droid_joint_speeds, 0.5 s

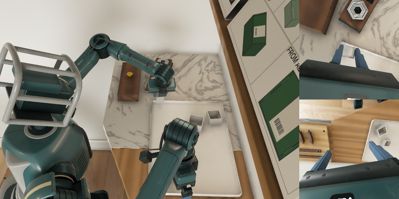R joints 144 57 -108 99 -57 113 -136, 370 -301 247, 0 0 -100, 0 100 0, 110. L joints 117 37 -115 93 89 -101 -51, 508 290 75, 8 48 -87, 99 -16 0, 33. Torso joints 267. Base. Camera 162 -763 986, 21 73 -65, 96 -27 0

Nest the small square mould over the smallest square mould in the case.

[0.00, 0.00, 0.00, -0.01, 0.00, 0.00, 0.00, 0.00, 0.16, 0.26, -0.06, -0.23, -0.16, 0.09, -0.75, 0.77, -0.002, 0.000, 0.000, 0.000]
